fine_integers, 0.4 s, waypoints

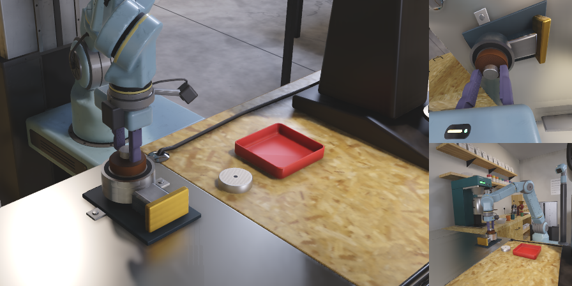R 493 -262 1018, 0 0 -100, 99 -11 0, 34. Camera 1244 -851 1597, -60 62 -51, 70 71 3
49335,-26156,101841,-23364,-20957,17,3424

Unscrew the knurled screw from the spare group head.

48643,-27344,101854,-30237,-8425,1,3423
